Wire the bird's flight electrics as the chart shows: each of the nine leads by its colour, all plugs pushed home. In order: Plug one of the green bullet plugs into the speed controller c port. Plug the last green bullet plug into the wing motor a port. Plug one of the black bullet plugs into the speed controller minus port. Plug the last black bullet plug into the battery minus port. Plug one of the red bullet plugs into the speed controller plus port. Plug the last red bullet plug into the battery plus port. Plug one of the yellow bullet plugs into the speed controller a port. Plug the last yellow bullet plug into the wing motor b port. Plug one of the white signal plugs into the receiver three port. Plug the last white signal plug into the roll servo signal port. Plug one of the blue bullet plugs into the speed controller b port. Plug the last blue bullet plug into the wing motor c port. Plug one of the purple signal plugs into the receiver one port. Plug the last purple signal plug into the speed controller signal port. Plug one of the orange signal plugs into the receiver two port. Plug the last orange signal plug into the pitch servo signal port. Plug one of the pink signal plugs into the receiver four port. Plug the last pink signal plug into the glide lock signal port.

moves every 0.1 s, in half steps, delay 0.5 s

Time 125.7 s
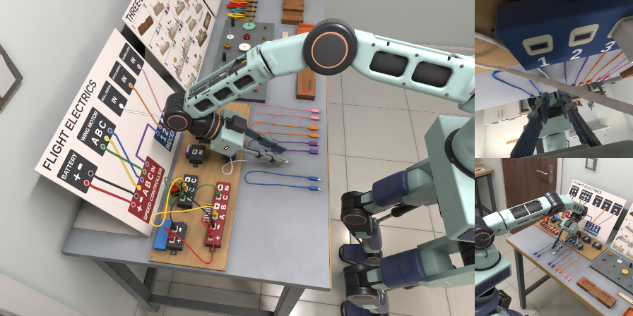C555 R526681379585553496505499600024e543601382

R509520500
R509524500
R504520502
R500514500499500502500
R500510500
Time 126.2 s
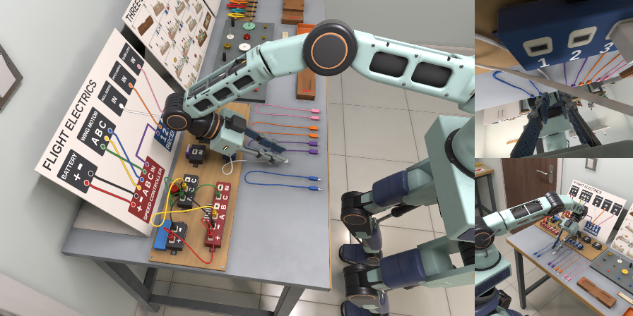C555 R526681379585553497504499600024e543601382

hold
hold
R500502500500500500481
hold
hold
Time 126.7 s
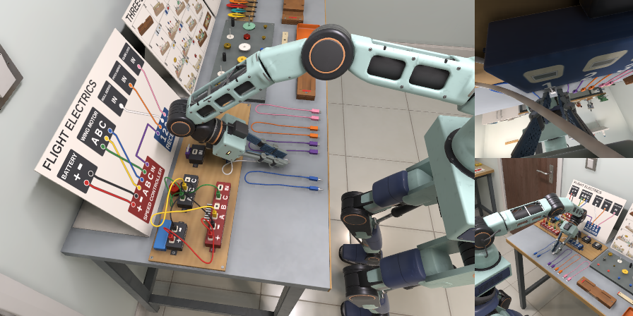C555 R527686379585553497504501600019e543604382

hold
hold
hold
R500470500500500509500
R497440501501502518500e523408531
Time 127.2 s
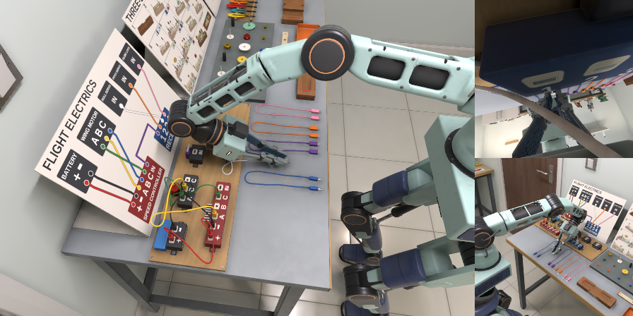C555 R527687379585553497504500600011e543604382

R491424505502502529500
R485424509504502535500
R478428510503502537500
R470434513503504537500
R460444515503504537500
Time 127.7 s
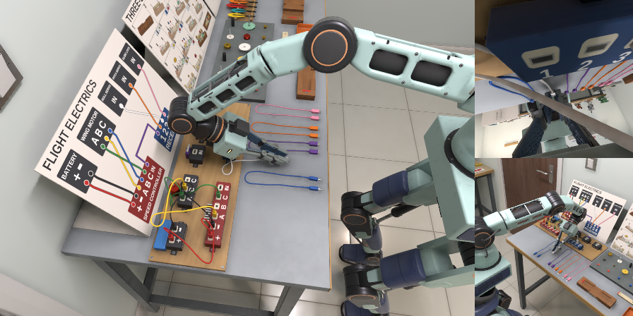C555 R527683379582557497504500600011e543600383

R455452517503502537500
R449460516503502537500
R448468518505502537500
R446478517505502537500e541460508
R443484518504502539500
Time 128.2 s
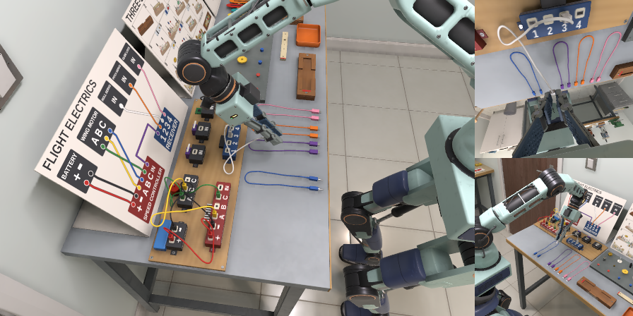C555 R521664382559581497506499600011e556569389

R443490518502502538500
R445492514502502538500
R444494512504502539500
R443496509504502539500
R443502504505502537500
